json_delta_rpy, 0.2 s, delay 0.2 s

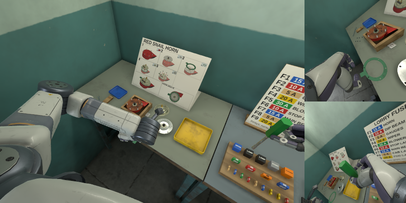R 475 -220 261, 8 95 -31, 100 -8 0, 11, tips 15 28 124, 15 64 125, 7 45 63, -10 43 56, -22 42 51. L 378 241 49, 7 -1 -100, -18 -98 -1, 13, tips 17 -27 106, 17 -67 108, 6 -43 74, -10 -41 65, -21 -39 59. Base. Head 24 48. Camera 122 32 646, 61 27 -74, 41 -91 0

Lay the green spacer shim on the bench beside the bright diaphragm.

{"right": {"grip": 0.00}, "left": {"position": {"x": 0.2, "y": -0.4, "z": 6.2}}}
